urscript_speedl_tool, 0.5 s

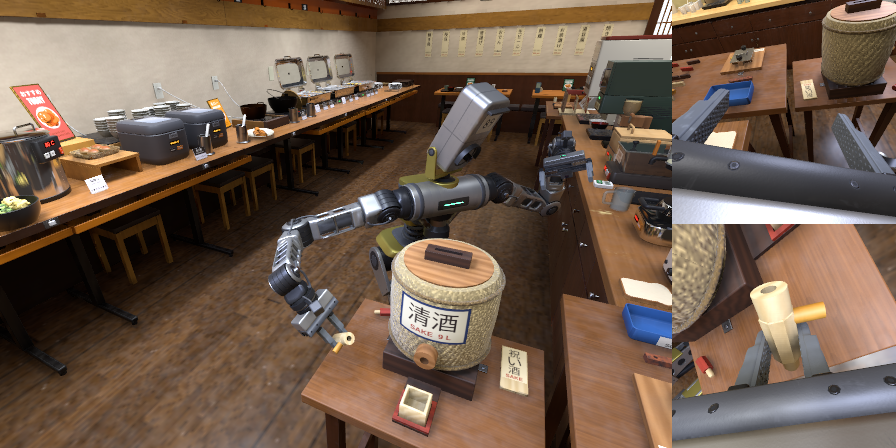R -8 653 658, 60 78 -14, -59 32 -74, 28. L 688 389 1019, -38 30 -88, -80 37 47, 110. Base. Camera 1446, -1 45 89, 100 3 0

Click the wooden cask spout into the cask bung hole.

speedl(in_tool([0.058, -0.007, 0.018, 0.36, 0.48, 0.41]), a=5) # right
rq_move(255) # right
speedl(in_tool([0.000, 0.000, 0.000, 0.00, 0.00, 0.00]), a=5) # left
rq_move(0) # left
set_base([0.000, 0.000, 0.000])
